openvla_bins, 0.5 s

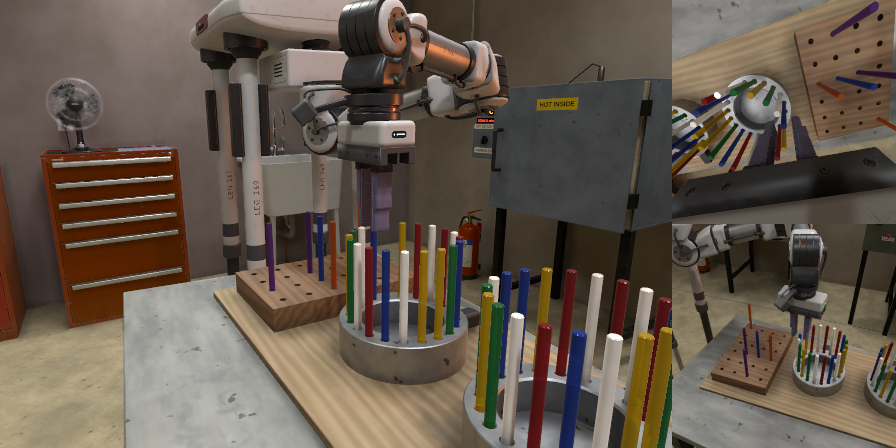R 47 -6 568, 2 97 23, -42 -20 88, 22. Base. Camera 289, -2 -97 -23

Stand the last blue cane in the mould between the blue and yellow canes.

90 95 172 129 160 136 52 128 128 128
